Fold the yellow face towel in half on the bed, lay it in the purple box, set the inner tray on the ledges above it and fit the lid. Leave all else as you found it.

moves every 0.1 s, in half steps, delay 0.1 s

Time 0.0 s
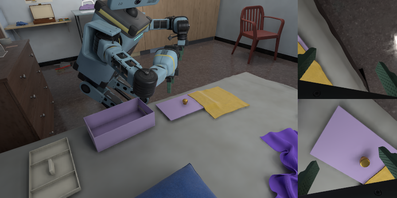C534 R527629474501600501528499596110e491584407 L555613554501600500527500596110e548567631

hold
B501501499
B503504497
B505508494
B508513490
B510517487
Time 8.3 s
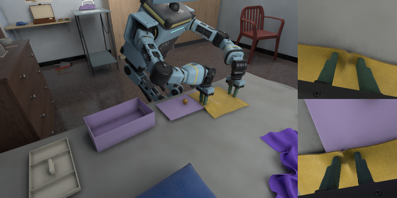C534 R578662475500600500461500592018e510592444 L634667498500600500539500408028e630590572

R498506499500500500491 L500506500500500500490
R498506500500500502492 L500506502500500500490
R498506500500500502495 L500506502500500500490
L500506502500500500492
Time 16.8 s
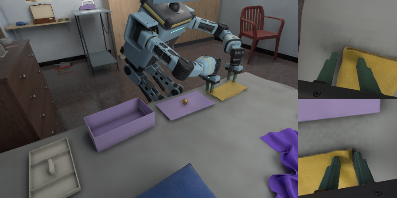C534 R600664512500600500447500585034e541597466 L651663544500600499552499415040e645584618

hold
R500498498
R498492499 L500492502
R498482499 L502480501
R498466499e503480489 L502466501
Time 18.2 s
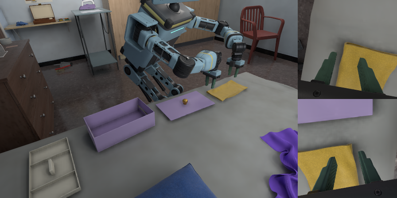C534 R600653512500600500447500585040e542592462 L652653544500600500553500415040e646580621

R510526506 L497530495
R512540505 L496544493
R514546507500502500500 L496548493
R507542504 L497544495500502500500
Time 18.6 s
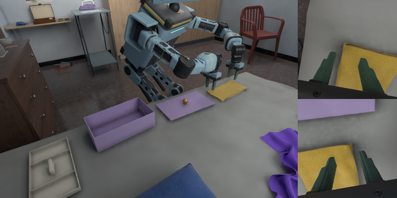C534 R601658512500600500447500585043e543594465 L651659543500600500553500415043e646582619

R504530501 L500534498
R500520502 L500522500
R500514500 L500512500
hold
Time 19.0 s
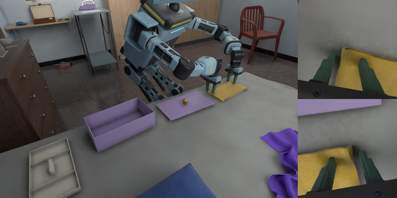C534 R602665513500600499448501585043e543598468 L651666543500600500552500415043e644586617

L500506500
R500510500502500501460 L500506500502500500460
R500510500502500501460 L500506500502500500460
R500510500502498501460 L499506502502500501463
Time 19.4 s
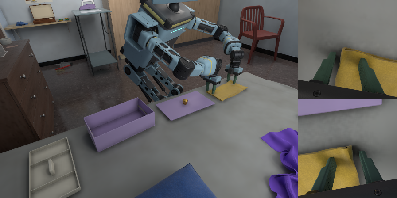C534 R602665513500600499448501586043e543598468 L651666542501600499552499415037e644586617

R496510507502498501470
L499506504
hold
R495508503 L501504504
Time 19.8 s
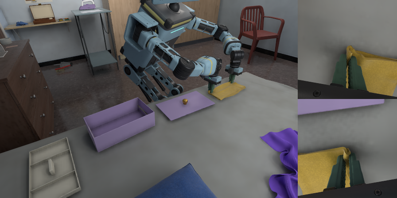C534 R603665512501600499448502585009e543597468 L651666542500600500552499415006e644586616

R495498505 L501494504
R495488503 L499482504
R498478500 L501474504e506482507
R500472500 L500472500e505480505
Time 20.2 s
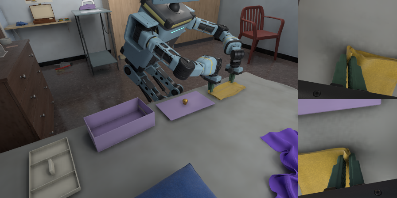C534 R603664513500600500448500585007e543597467 L651665542500600500552500415005e645586617

R500482500 L500482500
R500494500
hold
hold
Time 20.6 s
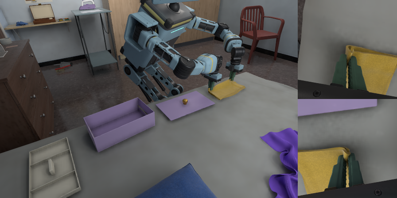C534 R602660513500600500448500585006e543595466 L651661542500600500552500415005e645583617

R504488493 L504488493
R510474483 L508472484
R514450474e504468483 L509446477498498500500
R513430470500496500500e505456476 L506426476498496500500
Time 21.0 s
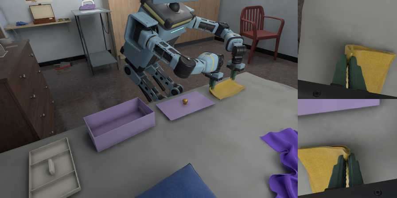C534 R604656511500600500448500585006e543594466 L652657540500600500552500415005e646582616

R506412474500494500500e502452475 L498408484500494500500
R499404478500492502500e500450475 L487400491500492500500
R495400481500488502500 L481398498500490500500
R493400481500486500500 L476400502502486501500
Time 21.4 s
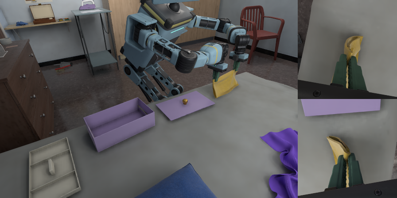C534 R605634505500600500442500581006e544581459 L650634537500600499558499418005e648572616

R490402478500482500500 L468404504502482501500
R486406468500478502500 L457408502500478500500e504458501
R485414463500474502500 L445414503500472500500e503458497
R484422459500468500500 L437422503502468501500
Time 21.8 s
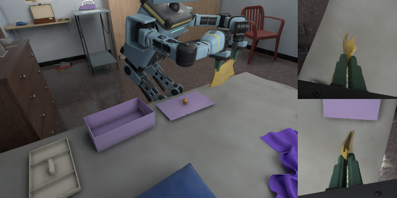C534 R602613499500600500429500571005e541571454 L641613538501600499570499429005e649563616

R483438455500464500500e475454473 L428438501502464501500
R483454455500464502500e471446472 L425454498500462502500
R485472464500470502500e476460479 L438472499500468502500
R490484476498478500500 L458486498500478502500
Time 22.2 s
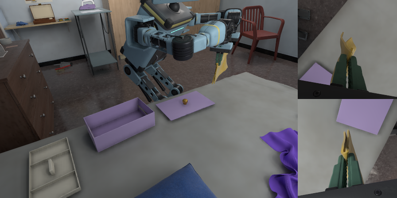C534 R599603490500600500415500553005e537563449 L628603538500600500585499447005e649560613

R497496488 L479496499
R501498496 L494498499500496500500
hold
hold
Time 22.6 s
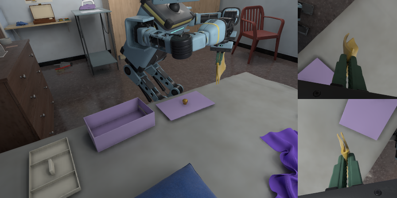C534 R598602488500600500412500547005e535560447 L624602538500600500588500453005e649559611

hold
hold
B500500499
B500497497
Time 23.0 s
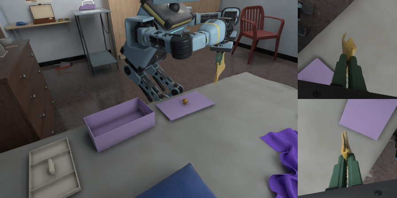C534 R598602488500600500412500547005e535560447 L624602538500600500588500453005e649559611

B499494495
B497490493
B496487491
B496484489
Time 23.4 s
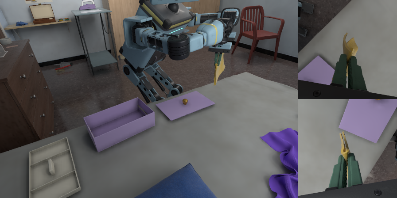C534 R594602485500600500413500548005e531560446 L621602534500600500588500452005e648559608

B496481487
B495479485
B494476482
B493473480
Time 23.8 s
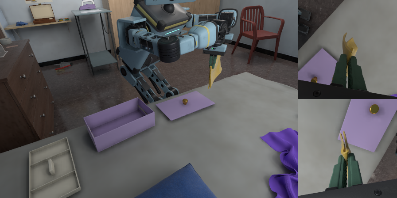C534 R581602475500600500415500553005e515560438 L610602522500600500585500448005e640559594

B492471479
B492469478
B492468477
B491466475
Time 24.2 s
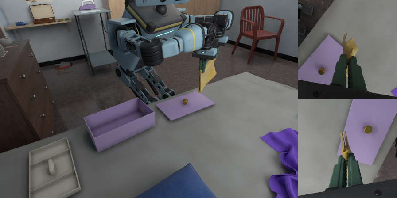C534 R565602464500600500418500557005e500560432 L597602509500600500582500443005e633559581

B490464474
B490463473
B490462472
B490461472
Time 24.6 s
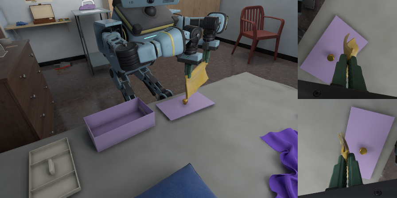C534 R542602450500600500423500564005e476560424 L578602493500600500577500437005e620559562

B490461472
B489461471
B489461471
B490461472
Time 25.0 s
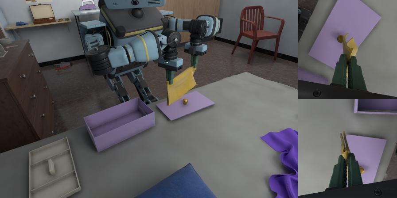C534 R517602437500600500429500570005e448560417 L556602477500600500572500430005e603559542

B490462473
B490463473
B490464473
B491465474
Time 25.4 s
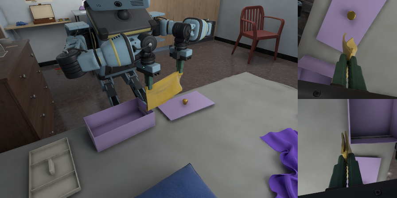C534 R488602426500600500435500576005e414560412 L531602462500600500565500424005e582559521

B492467476
B492469478
B492470479
B493472480
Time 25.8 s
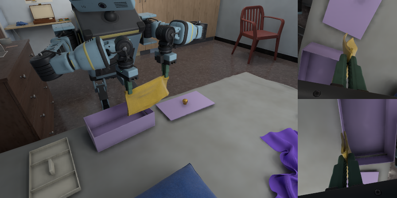C534 R468602420500600500440500580005e397560411 L513602453500600500560500420005e570559510

L500500500500502500500 B494475482
B494478484
B495481486
B496484488
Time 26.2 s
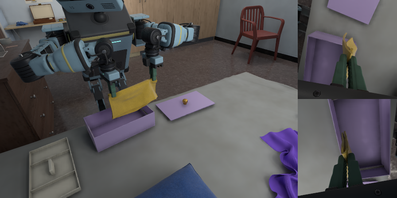C534 R451602416500600500445500583005e378560410 L498602447500600500555500417005e556559500

B497486490
B497489492
B498493494
B499496497
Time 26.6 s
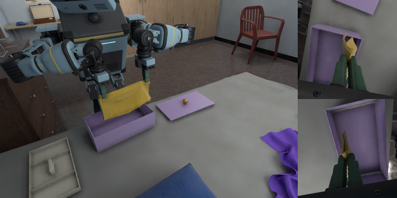C534 R441602414500600500447500585005e367560411 L489602443500600500553500415005e548559494

hold
hold
hold
hold
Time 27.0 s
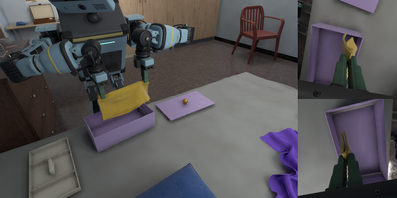C534 R441602414500600500447500585005e366560411 L489602443500600500553500415005e548559494

hold
hold
hold
hold
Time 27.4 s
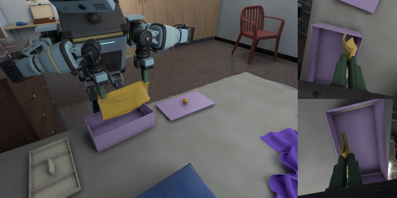C534 R441602414500600500447500585005e366560411 L489602443500600500553500415005e548559494

hold
hold
hold
R488506493 L487506491
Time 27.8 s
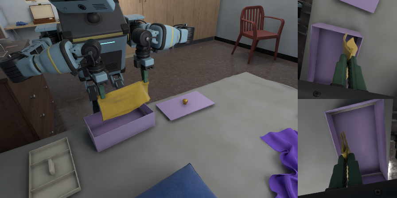C534 R441602414500600500447500585005e366560411 L489602443500600500553500415005e548559494

R475514483500502500500 L477514481500502500500
R468534471 L470534468
R470552462502502500500 L472552460500502500500
R486572460 L488570458
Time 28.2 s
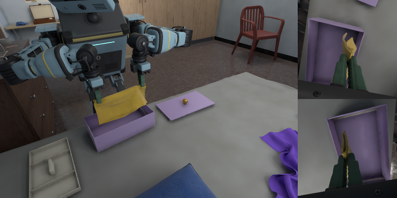C534 R436607409500600500448500585005e362563411 L484607438500600500552500415005e544561489

R503582462 L505582462
R512586472 L516586471e496536501
R510580483 L512582483
R499572504e497528505 L500572502
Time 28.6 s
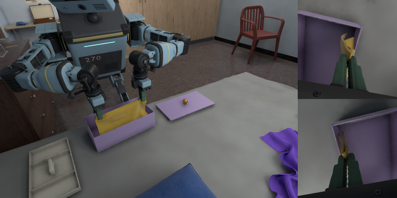C534 R437625402500600501448499586005e361571411 L485625431500600500552500414005e541569486

R485564524 L487564522
R476558539 L478560538
R472558546 L473558548
R471556548 L471556550
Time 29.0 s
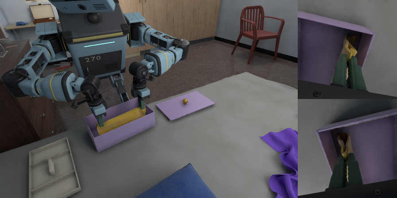C534 R432640409500600500448500586005e357580413 L480640438500600500552500414005e540578488

R469556551 L471556550
R469558551 L471558550e494530508
R471558550 L471558550e494530508
R471554548 L471554548e491532506
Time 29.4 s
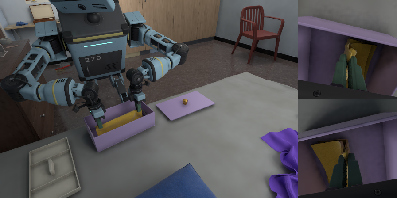C534 R426653420500600500449500586005e351587416 L474653449500600500551500414005e539585490

R474550545 L474550543
R481538533 L481538533
R487524522500500500529 L489524521502500500529
R492512510 L494512510
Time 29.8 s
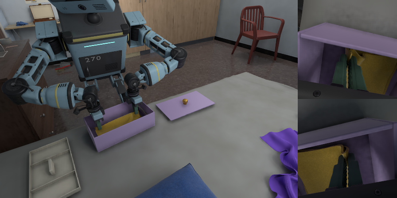C534 R422661427500600500449500586009e348591418 L470661456500600500552500414005e538590492

hold
hold
R502496500 L500498500
R502484500 L500486500
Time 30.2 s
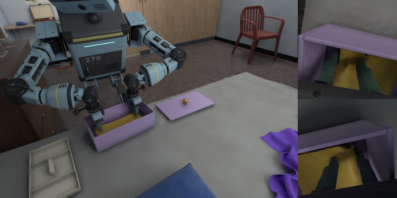C534 R421662428500600500449500586034e347592418 L469662456500600500551500414034e538591492

R500472500 L500472500
R500466500e498478492 L500466500
R500468500 L500468500
R500480500 L500478500
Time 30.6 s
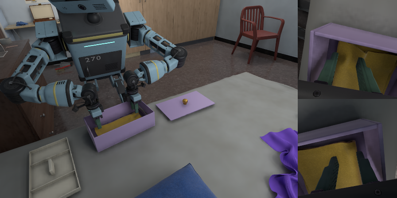C534 R421655428500600500448500586034e347588417 L469655456500600500552500414034e539588491

R500494500500500500500
L500500500
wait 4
L499500502
hold
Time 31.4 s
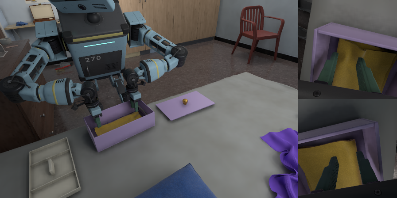C534 R421654428500600500448500586034e347587417 L469654456500600500552500414034e539588491

hold
hold
R500486500 L500486500
R500468500 L500468500
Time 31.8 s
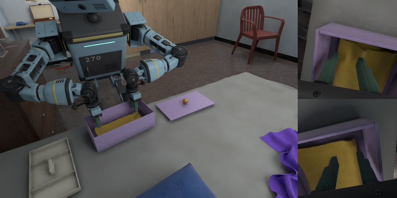C534 R421653428500600500448500586034e347587417 L469653457500600500552500414034e539588491

R497442497 L502442500
R496424493 L504420499
R489424480 L511408502e515448494
R479436466500502500500 L519406502500500500512e521442501
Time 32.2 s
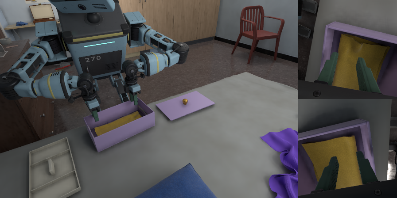C534 R420639426500600500448500586034e344580415 L470637457500600500552500414034e541580490

R467454450500510500500 L527412502
R461470440500520502503 L532424505500500500516
R457486432500538502500e459480508 L534444504
R456498428500554500504e459484510 L534458504500500500512
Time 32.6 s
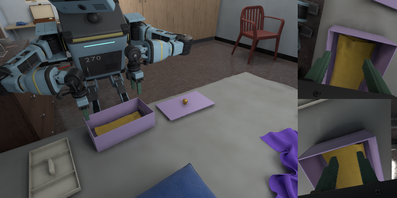C534 R413632415500600500458500591037e338576415 L476622457500600500552500414058e545572492

R453504427500562500500 L533466502
R453506427500566500500 L533468502500500500512
R453506427498568500500 L534470504
R454506429498568500504 L532470505500500500512
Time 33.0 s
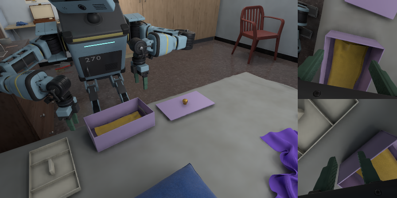C534 R403632399500600501504499600039e330574418 L483614458500600500552500414083e550567498

R456506428498568500500 L532470503
R454508429498568500500 L533470502502500500512
R453506427498566500500e494494501 L533470502
R454508429500566500500 L532470503500500500500
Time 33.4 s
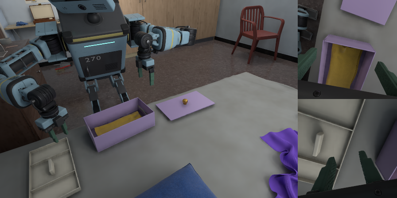C534 R394633384500600500553500585043e327575419 L491608459500600500552500414107e553563504

R457514432500560500500 L530474503500500500503
R463526441499552502500 L528478504
R472544453499536502500 L517484502
R479560466498518500500 L508490500
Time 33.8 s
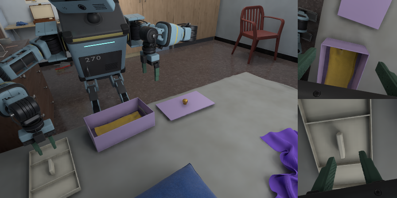C534 R385638370500600500583500555043e327575419 L497602459500600500552500414110e555561509

R485556479
R491540490 L502500500
R497520497500500500500
hold
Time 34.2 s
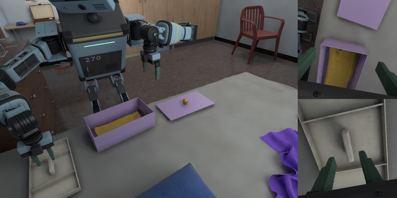C534 R382648365500600500586500551043e330580419 L498602459500600500552500414110e556560510

hold
hold
R500510502
R501522506500502500500
R503536505e505512503
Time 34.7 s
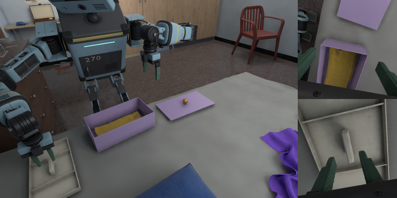C534 R382649366500600500586500551043e330580419 L498602459500600500552500414110e556560510

R503544505e508512500
R501546504
R499542502
R498532500
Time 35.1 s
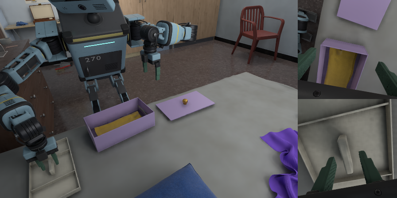C534 R383659367500600500587500550043e332584420 L498602459500600500552500414110e556560510

R500520500
R502510500
hold
hold
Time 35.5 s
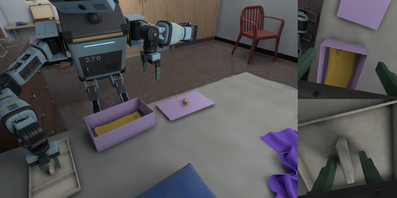C534 R383663367500600500587500550043e333586420 L498602459500600500552500414110e556560510

R498500500500500500460
R498500500500500500460
R500500500500500500463
hold
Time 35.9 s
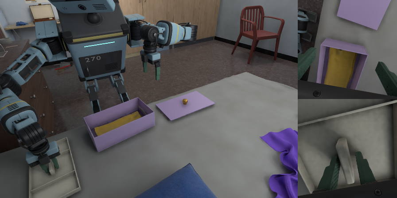C534 R383663367500600500587500550016e333586420 L498602459500600500552500414110e556560510

hold
hold
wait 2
R500484500
R500464500
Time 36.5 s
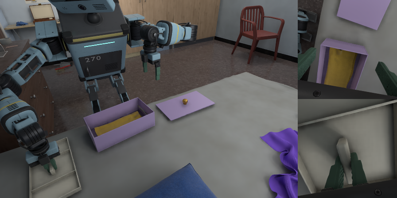C534 R383663367500600500587500550014e333586420 L498602459500600500552500414110e556560510

R505436503500498500500
R513416511500492500500
R526406521500484500500e485458496
R539410532502476500500e494460493
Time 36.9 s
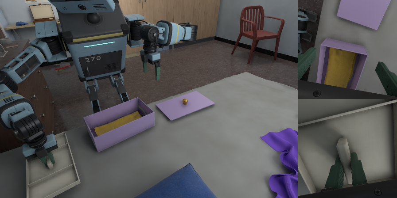C534 R385648368500600500584500554014e329579419 L497602459500600500552500414110e556560510

R549422542502468500500e504470491
R558436552502462500500e510480491
R567460562500456500500e518488489
R574478566500452500500
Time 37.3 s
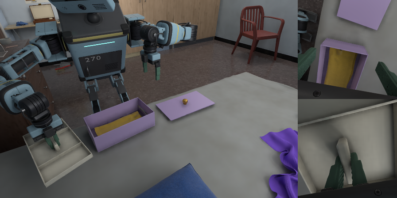C534 R396633378500600500568500573014e331574417 L498602459500600500552500414110e556560510

R577492572502450500500
R579496571502448500500
R580500573502448500500
R582500573500448500500e558502486
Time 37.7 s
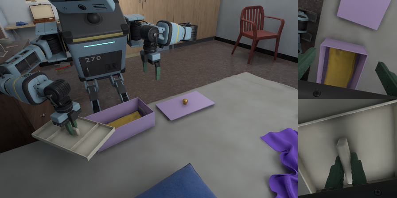C534 R410631392499600500540500592014e338575415 L498602459500600500552500414110e556560510

R582498573500448500500e563498487
R580498573502448500500
R580498573502448500500
R580500573500448498500
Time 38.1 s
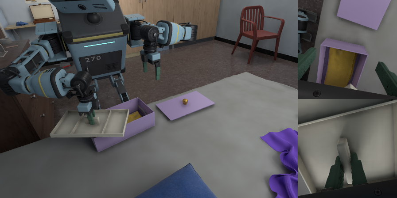C534 R430631410499600501496499600014e356576412 L498602459500600500552500414110e556560510

R577500572500450498500
R572504567500452500500
R561510555500460500500e567502506
R548516544502470500500e553502508
